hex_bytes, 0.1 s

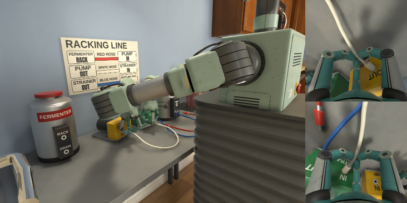R -25 363 939, -4 100 4, -71 0 -70, 9, tips 0 -14 131, 9 6 130, -10 7 131. L -127 361 814, 1 100 -1, -67 0 -74, 7, tips 0 14 132, 4 -7 129, -11 -5 131. Base. Camera 410, -1 24 97, 100 4 0

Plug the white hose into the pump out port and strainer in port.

8087FF7FA800800800B0F8007D580581C8198027DF8157FB8087FF7FA800800800B128008287FA8227F87F57DF7F07FC7FC800800
